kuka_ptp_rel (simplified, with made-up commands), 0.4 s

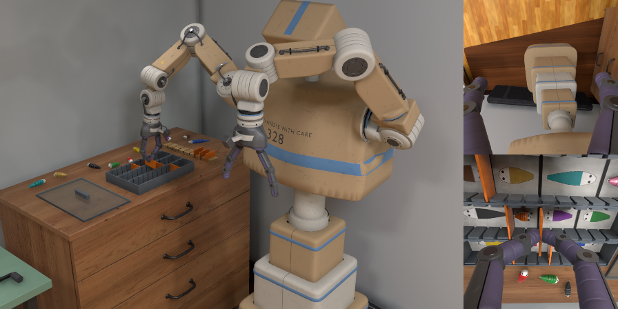R joints 43 125 -76 118 -51 4 89, 107 -623 73, 3 -10 -99, 100 1 3, 0, tips 0 -7 145, 0 6 146. L joints 143 -6 -126 77 -63 58 -100, 401 81 294, 0 0 -100, 0 -100 0, 126, tips 0 75 146, 0 -74 147. Torso joints 461. Base. Camera 1336 832 856, -70 -60 -38, -65 76 0

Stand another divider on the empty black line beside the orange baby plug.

R: PTP_REL {A1 -0.34, A2 -1.88, A3 -0.86, A4 -6.80, A5 0.23, A6 8.10, A7 -4.15}
